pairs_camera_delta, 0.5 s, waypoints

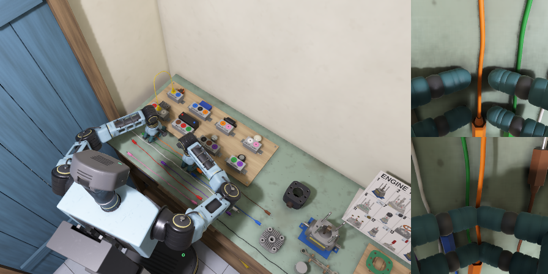R -59 145 1552, 9 56 82, 66 -65 38, 0, tips 19 -7 108, 19 4 108, -19 4 109, -19 -6 109. L -270 -2 1672, -3 49 87, -64 66 -39, 12, tips 19 14 109, 19 -14 109, -19 -14 109, -19 14 109. Base. Camera 1408, -3 -53 -85

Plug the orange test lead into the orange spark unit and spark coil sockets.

R: position x=+0 y=-1 z=+0 thumb thumb_x=+0 thumb_y=+17 thumb_z=-18 index index_x=+0 index_y=-22 index_z=-30 middle middle_x=+0 middle_y=-24 middle_z=-33 ring ring_x=+0 ring_y=+25 ring_z=-32 | L: position x=+0 y=+1 z=+2 rotation rx=+0.1 ry=+0.1 rz=+0.0 grip=-9 thumb thumb_x=+0 thumb_y=-5 thumb_z=+0 index index_x=+0 index_y=+4 index_z=+0 middle middle_x=+0 middle_y=+5 middle_z=+0 ring ring_x=+0 ring_y=-5 ring_z=+0 | base forward=+0 left=+0 turn_left=+0.0
